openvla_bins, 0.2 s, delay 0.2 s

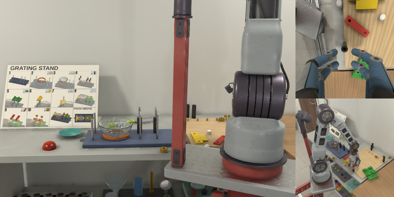R 369 85 1160, 0 97 22, -6 -22 97, 34, tips 18 -25 146, 18 25 147, -18 24 146, -18 -24 146. Base. Camera 1281, 0 -97 -22

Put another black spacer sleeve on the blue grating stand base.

130 132 129 128 128 128 69 128 128 128 128 128 128 128 128 128 128 128 128 128 128 128
